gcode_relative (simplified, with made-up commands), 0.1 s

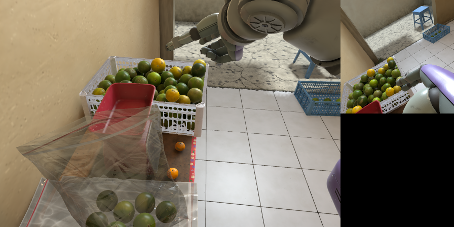R 145 569 430, 34 75 -56, 77 -57 -29, 90, tips 15 -5 122, 24 99 120, 6 100 123, -9 32 79, -19 32 71. Camera -317 555 627, 78 9 -62, 12 -99 0

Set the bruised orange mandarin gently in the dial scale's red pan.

G91 G1 X4.9 Y2.2 Z-7.1 A-4.3 B-2.1 C3.4 S72.2
M100 (thumb) 0.0 3.4 0.0
M100 (index) 0.0 -2.5 0.3
M100 (middle) 0.0 -3.4 0.0
